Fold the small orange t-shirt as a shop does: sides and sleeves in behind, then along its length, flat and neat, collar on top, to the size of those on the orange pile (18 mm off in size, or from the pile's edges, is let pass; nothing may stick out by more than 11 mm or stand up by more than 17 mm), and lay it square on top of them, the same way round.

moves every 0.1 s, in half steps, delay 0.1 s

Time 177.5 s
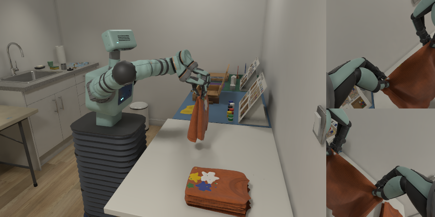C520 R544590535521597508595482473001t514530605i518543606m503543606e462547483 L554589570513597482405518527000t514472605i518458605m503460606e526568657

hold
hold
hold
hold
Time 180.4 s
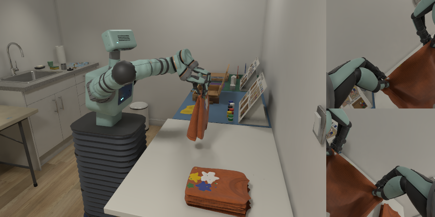C520 R546587534522597508594480474001t514530605i518543606m503543606e461547482 L555588569515597481405519526000t514472605i518458605m503460606e526567656

R510478493498500495500 L509478495498500495500
R509480495498500495500 L508482497498500495500
R505484498 L505486498500500496500
R501490498 L503490499
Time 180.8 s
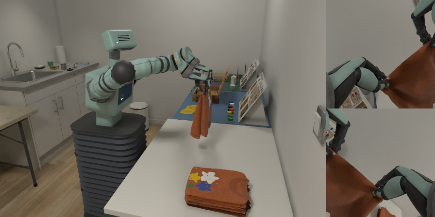C520 R548583532526596507594477474001t514530605i518543606m503543606e461547482 L558583568518596480406523526000t514472605i518458605m503460606e526566655

R498494499501500498500
hold
hold
hold
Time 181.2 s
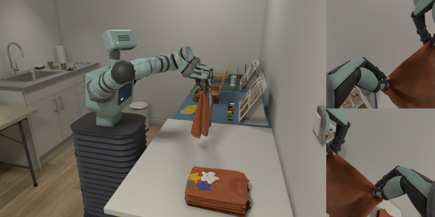C520 R549582532527596508594476474001t514530605i518543606m503543606e461547482 L559583567519596480407524526000t514472605i518458605m503460606e526566654

hold
hold
hold
B500495500
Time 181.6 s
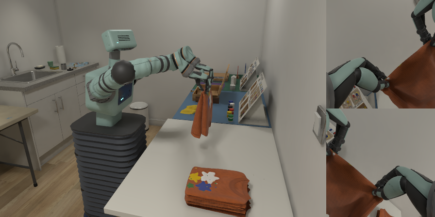C520 R549582532527596508594476474001t514530605i518543606m503543606e461547482 L559583567519596480407524526000t514472605i518458605m503460606e526566654

B500486500
B500476500
B500466500
L493496488 B500457500
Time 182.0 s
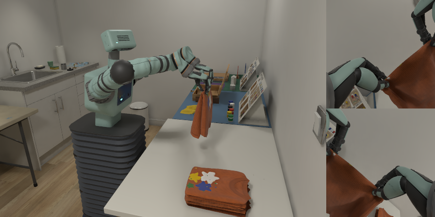C520 R547582528527596507594476474001t514530605i518543606m503543606e459547477 L557583563519596480406524526000t514472605i518458605m503460606e525566649

B500449500
B500443500
B500439500
B500435500
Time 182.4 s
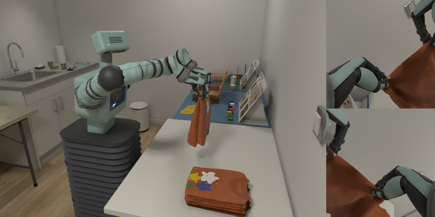C520 R541582506527596507594476474001t514530605i518543606m503543606e453547456 L551583541519596480407524526000t514472605i518458605m503460606e519566628

B499434499
B499434499
B500436500
B500440500
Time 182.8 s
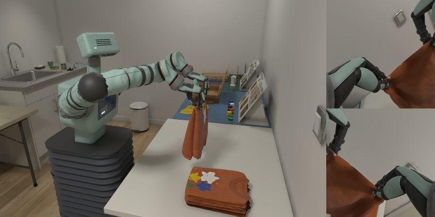C520 R533582477527596508593476474001t514530605i518543606m503543606e445547428 L543583513519596480407524526000t514472605i518458605m503460606e511566600

B500445500
B500452500
B500460500
B500470500
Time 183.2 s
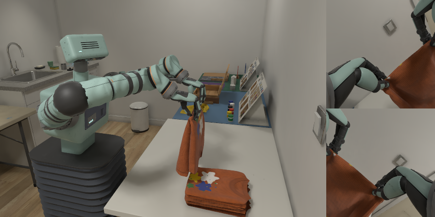C520 R526583453527596508593476474001t514530605i518543606m503543606e438547404 L535583488519596481407524526000t514472605i518458605m503460606e504566577

B500479500
B500490500
hold
hold
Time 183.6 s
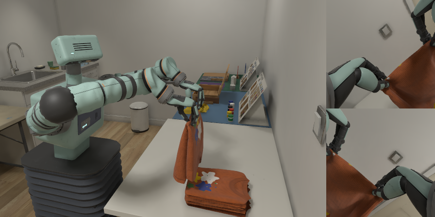C520 R523582444527596508593476474001t514530605i518543606m503543606e436546395 L533583479519596481407524526000t514472605i518458605m503460606e501566567

hold
hold
hold
hold
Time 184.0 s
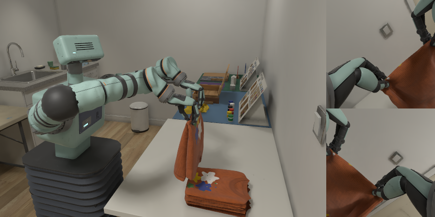C520 R523582445527596507594476474001t514530605i518543606m503543606e435547395 L533583480519596480407524526000t514472605i518458605m503460606e501566567

hold
hold
hold
hold
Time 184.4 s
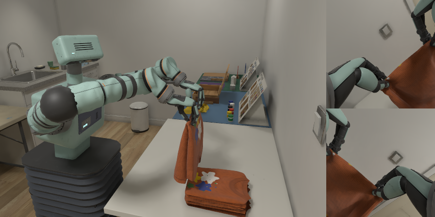C520 R523582444527596508593476474001t514530605i518543606m503543606e435547395 L533583480519596480407524526000t514472605i518458605m503460606e501566567

hold
hold
hold
hold
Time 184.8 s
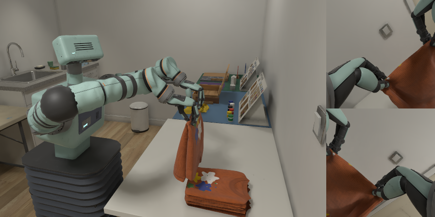C520 R523582445527596508594476474001t514530605i518543606m503543606e435547395 L533583480519596480407524526000t514472605i518458605m503460606e501566567

hold
hold
hold
hold
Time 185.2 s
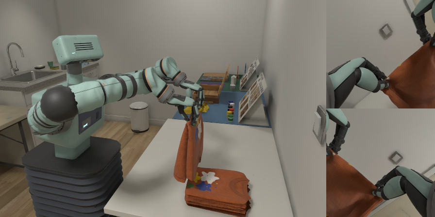C520 R523582445527596507594476474001t514530605i518543606m503543606e435547395 L533583480519596480407524526000t514472605i518458605m503460606e501566567

hold
hold
hold
hold
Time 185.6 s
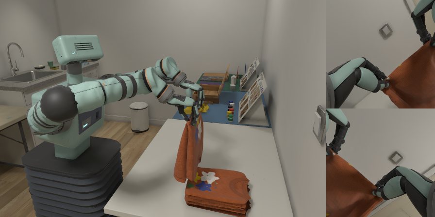C520 R523582445527596507594476474001t514530605i518543606m503543606e435547395 L533583480519596480407524526000t514472605i518458605m503460606e501566567

hold
hold
hold
hold
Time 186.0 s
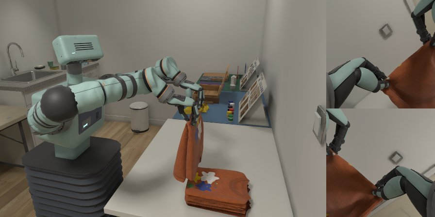C520 R523582445527596507594476474001t514530605i518543606m503543606e435547395 L533583480519596480407524526000t514472605i518458605m503460606e501566567

hold
hold
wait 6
R507496499499500497500 L507496499499500497500
R515498496498500495500 L515498496
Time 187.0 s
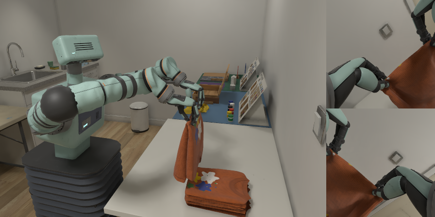C520 R523582445527596507593476474001t514530605i518543606m503543606e435547395 L533582480519596480407524526000t514472605i518458605m503460606e501566567

R520498494 L520498496498500495500
R522496495498500495500 L522498495
R522496495499500493500 L522496495498500495500
R522498495499500493500 L522496495497500492500
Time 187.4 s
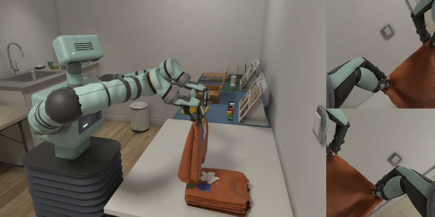C520 R529582443530595506592472474001t514530605i518543606m503543606e437548396 L539583478522595479407527526000t514472605i518458605m503460606e501568566

R523498493496500494500 L523496493497500492500
R526496492496500494500 L526496492499500493500
R530496492497500492500 L528498491497500492500
R533498491498500490500 L532498493497500492500
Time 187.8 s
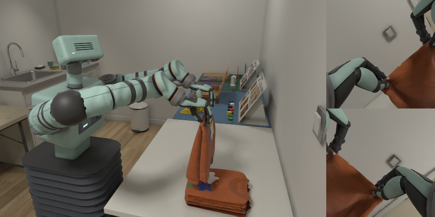C520 R535582441535594505591467475001t514530605i518543606m503543606e440550397 L545582476527594478409533526000t514472605i518458605m503460606e502570564

R533498491498500490500 L535498492497500492500
R534496489497500492500 L536496490497500492500
R536496490497500492500 L536496490496498489500
R538496489496500489500 L536496490496498489500
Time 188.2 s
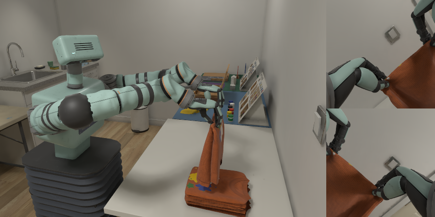C520 R543583439540592503589462475001t514530605i518543606m503543606e444553399 L554583474533592477411538525000t514472605i518458605m503460606e502572561

R540496490496500489500 L538498489496500489500
R540498490496500489500 L540498490496500489500
R540498490497500488500e524512515 L540498490496500489500
R541498488497500488500 L541498488496500489500
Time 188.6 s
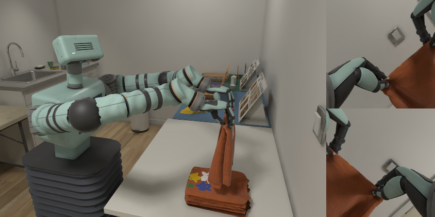C520 R552583437546589501587456476001t514530605i518543606m503543606e448556401 L562583472539589475414544524000t514471605i518458605m503460606e502574558

R541500488497500488500 L541500488497500488500
R541502488496500489500 L543502489497500488500
R541504488496500489500 L540504490496500489500
R537504491499500488500 L537504491496500489500
